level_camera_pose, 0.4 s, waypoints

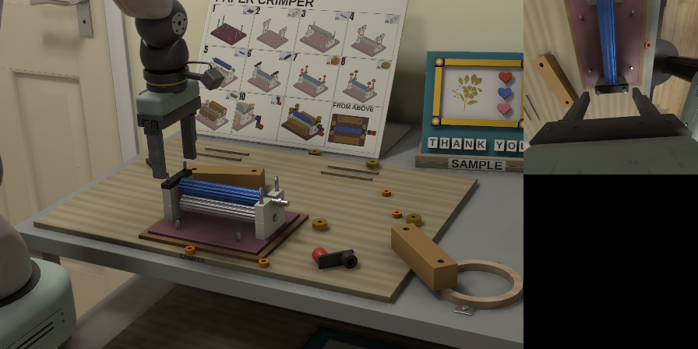R -162 498 1283, 0 100 0, -46 0 -89, 78. Camera 611, -2 38 92, 100 5 0
R460624571500600500454500411078

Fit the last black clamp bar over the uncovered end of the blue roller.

R454621590500600500484500401082
